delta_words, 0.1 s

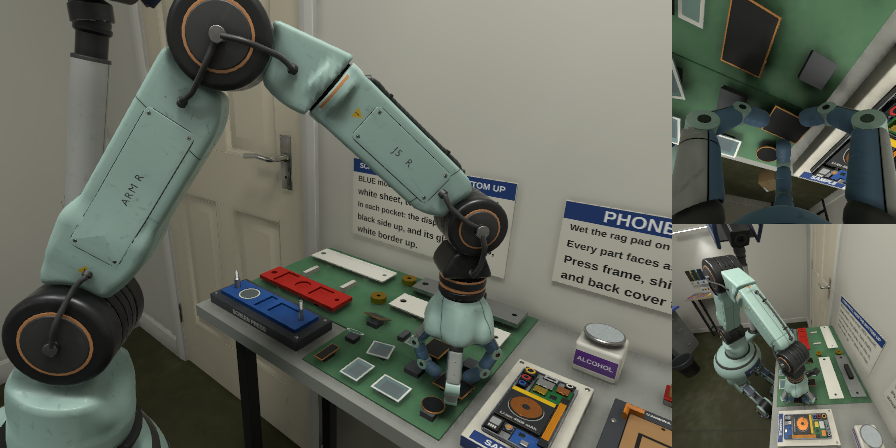R 166 423 507, 0 100 0, 69 0 -72, 37, tips 0 -26 132, 24 13 132, -23 13 133. Base. Camera 422, 0 33 94, 100 0 0

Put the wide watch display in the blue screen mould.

R left 2 up 24 away 1 close 15t500501500i496499498m504499498
